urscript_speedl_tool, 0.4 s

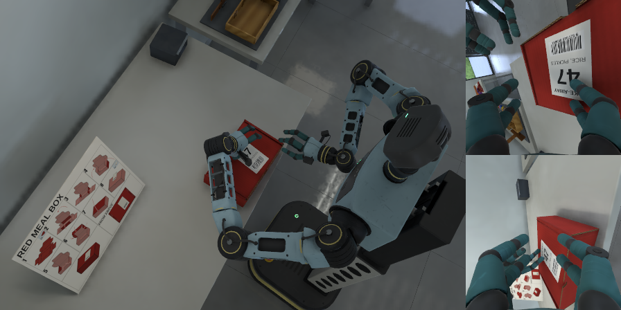R 350 1456 649, -78 42 46, 36 91 -22, 42, tips 19 -29 131, 19 29 131, -19 29 131, -19 -29 131. L 211 1463 644, 52 74 42, -58 67 -47, 77, tips 19 47 131, 19 -45 131, -19 -46 131, -19 52 130. Base. Camera 1594, 10 92 37, 99 -11 0

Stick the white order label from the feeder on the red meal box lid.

speedl(in_tool([0.081, 0.002, -0.016, 0.01, -0.01, 0.00]), a=5) # right
rq_move(142) # right
set_thumb([0.000, -0.004, 0.000]) # right
set_index([0.000, 0.003, 0.000]) # right
set_middle([0.000, 0.003, 0.000]) # right
set_ring([0.000, -0.003, 0.000]) # right
speedl(in_tool([0.001, 0.006, 0.007, 0.00, 0.00, 0.00]), a=5) # left
rq_move(83) # left
set_thumb([0.000, 0.000, 0.000]) # left
set_index([0.000, 0.000, 0.000]) # left
set_middle([0.000, 0.000, 0.000]) # left
set_ring([0.000, -0.011, 0.000]) # left
set_base([0.000, 0.000, 0.000])
